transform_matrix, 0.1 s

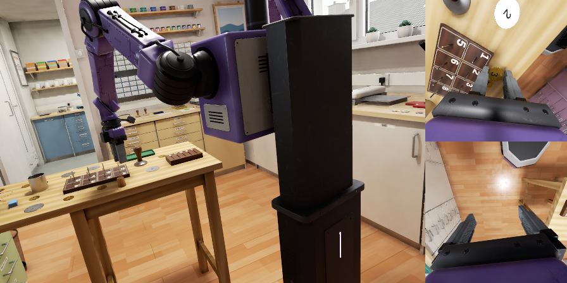R 353 -380 266, 0 0 -100, 0 100 0, 94. L 512 329 86, 0 0 -100, -98 -20 0, 34. Base. Camera -514 511 366, 84 -48 -26, -53 -84 -14
right matrix: -1.000 0.000 0.001 0.353 0.000 1.000 0.001 -0.380 -0.001 0.001 -1.000 0.266; gripper: 0.094
left matrix: 0.199 -0.980 -0.004 0.512 -0.980 -0.199 -0.005 0.329 0.004 0.005 -1.000 0.086; gripper: 0.034
base: 0.000 0.000 0.000

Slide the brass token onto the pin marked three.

right matrix: -1.000 0.000 0.000 0.353 0.000 1.000 0.000 -0.380 0.000 0.000 -1.000 0.266
left matrix: 0.201 -0.980 -0.001 0.545 -0.980 -0.201 0.000 0.384 0.000 0.001 -1.000 0.088; gripper: 0.024
